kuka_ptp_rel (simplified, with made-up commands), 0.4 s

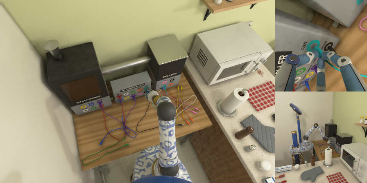R joints 11 35 -8 119 -40 -30 -149, 629 -106 126, 76 5 -64, -65 4 -76, 7, tips 0 -16 147, 7 6 148, -9 5 147. Torso joints 588. Base. Camera 9 180 1335, 47 -15 -87, -32 -95 -1

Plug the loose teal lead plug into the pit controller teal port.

PTP_REL {A1 0.66, A2 -0.13, A3 0.95, A4 -0.99, A5 -0.67, A6 1.20, A7 0.59}
GRIP(0.0)
SET_torso({t1 -0.9})
